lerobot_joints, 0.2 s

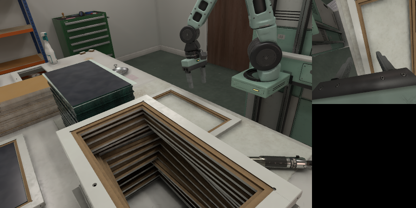R joints 51 10 2 140 12 39 -148, 422 -306 118, 1 20 -98, 100 -1 1, 70. Torso joints 607. Camera 1090 359 564, -47 -73 -50, -80 59 -10
{"j1.pos": 50.7, "j2.pos": 9.7, "j3.pos": 1.9, "j4.pos": 140.3, "j5.pos": 12.1, "j6.pos": 38.8, "j7.pos": -148.1, "grip.pos": 64, "t1.pos": 606.7}

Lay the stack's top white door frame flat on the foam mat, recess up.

{"j1.pos": 50.6, "j2.pos": 9.0, "j3.pos": 1.9, "j4.pos": 139.9, "j5.pos": 11.8, "j6.pos": 40.1, "j7.pos": -147.8, "grip.pos": 64, "t1.pos": 606.6}
